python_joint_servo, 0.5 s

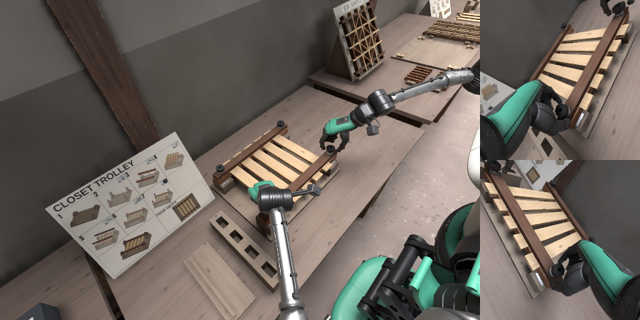R joints 132 55 -111 120 80 -54 43, 525 -107 135, 0 0 -100, 88 47 0, 22, tips 15 21 125, 15 73 126, 6 43 72, -10 40 63, -21 39 57. L joints 126 75 -104 117 91 -57 11, 529 232 135, -1 0 -100, -85 53 1, 22, tips 15 -21 125, 15 -72 125, 6 -44 69, -10 -41 61, -21 -40 55. Torso joints 139. Base. Camera 277 510 758, 54 -41 -73, -69 -72 -10
right.servo_j([2.305, 0.955, -1.934, 2.096, 1.390, -0.948, 0.743])
right.gripper.move(0.022)
right.move_thumb(0.015, 0.021, 0.125)
right.move_index(0.015, 0.073, 0.126)
right.move_middle(0.006, 0.043, 0.072)
right.move_ring(-0.010, 0.040, 0.063)
right.move_little(-0.021, 0.039, 0.057)
left.servo_j([2.197, 1.306, -1.819, 2.038, 1.589, -0.986, 0.191])
left.gripper.move(0.022)
left.move_thumb(0.015, -0.021, 0.125)
left.move_index(0.015, -0.072, 0.125)
left.move_middle(0.006, -0.044, 0.069)
left.move_ring(-0.010, -0.041, 0.061)
left.move_little(-0.021, -0.040, 0.055)
torso.move(0.139)
base.move(0.000, 0.000, 0.000)

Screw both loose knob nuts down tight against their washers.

right.servo_j([1.975, 0.918, -1.603, 1.756, 2.044, -1.101, -0.673])
right.gripper.move(0.021)
right.move_index(0.015, 0.072, 0.126)
right.move_middle(0.006, 0.044, 0.074)
right.move_ring(-0.010, 0.040, 0.066)
right.move_little(-0.021, 0.039, 0.059)
left.servo_j([2.271, 1.117, -1.887, 2.159, 1.133, -1.423, 1.439])
left.move_middle(0.006, -0.044, 0.074)
left.move_ring(-0.010, -0.039, 0.065)
left.move_little(-0.021, -0.039, 0.060)
